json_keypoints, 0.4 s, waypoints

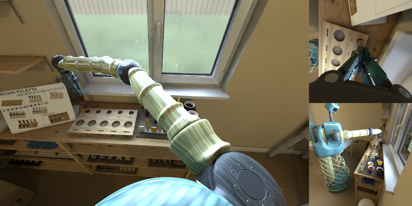R 999 -11 216, 0 -1 -100, 77 -64 0, 3. Base. Head -37 42. Camera 118 -50 741, 60 -44 -67, -60 -80 0
{"arm": {"points": [999.3, -10.5, 336.4, 990.0, -4.1, 216.4, 1007.7, -18.8, 216.5]}, "base": [0.0, 0.0, 0.000], "head": [-0.639, 0.732]}

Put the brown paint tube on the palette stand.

{"arm": {"points": [998.9, -11.1, 333.1, 990.9, -5.7, 213.1, 1006.3, -18.5, 213.1]}, "base": [0.4, 0.0, 0.000]}
